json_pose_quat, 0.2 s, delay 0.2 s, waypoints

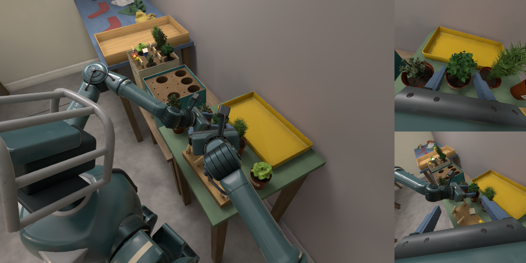R 393 -118 291, 60 63 -50, 72 -70 -1, 95. L 560 -10 115, 78 -31 -54, -37 -93 1, 64. Base. Camera 61 -384 770, 48 46 -75, 65 -76 -5
{"right": {"position": [0.393, -0.118, 0.291], "rotation": [0.199, -0.799, -0.336, -0.457], "gripper": 0.095}, "left": {"position": [0.560, -0.010, 0.115], "rotation": [0.094, 0.863, -0.163, 0.469], "gripper": 0.064}, "base": [0.000, 0.000, 0.000]}

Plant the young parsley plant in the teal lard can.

{"right": {"position": [0.392, -0.118, 0.290], "rotation": [0.198, -0.800, -0.335, -0.456], "gripper": 0.094}, "left": {"position": [0.586, -0.021, 0.096], "rotation": [0.092, 0.861, -0.164, 0.472], "gripper": 0.058}}
